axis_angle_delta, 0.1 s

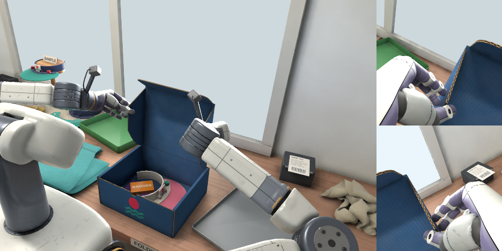R 540 -134 292, 53 63 -57, 77 -64 0, 11, tips 20 32 125, 20 62 127, 4 55 125, -12 51 121, -28 51 109. L 543 142 292, 50 -65 -57, -80 -60 -1, 13, tips 22 -31 125, 20 -64 129, 4 -54 124, -12 -50 120, -28 -51 109. Camera -184 -413 739, 80 37 -48, 45 -89 6

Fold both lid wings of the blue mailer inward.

right position: -0.4 2.2 -0.1; rotation: 0.04 0.10 0.99 4.5; gripper: 3.1; thumb: -0.4 -1.3 -0.1; index: 0.1 1.3 -0.1; middle: 0.0 1.6 0.0; ring: 0.0 1.9 0.0; little: 0.0 2.2 0.0
left position: -0.3 -2.4 -0.2; rotation: 0.00 0.00 -1.00 5.0; gripper: 3.0; thumb: -0.5 1.3 -0.1; index: 0.0 -1.2 -0.2; middle: 0.0 -1.2 0.0; ring: 0.0 -2.0 0.1; little: -0.1 -2.3 0.0
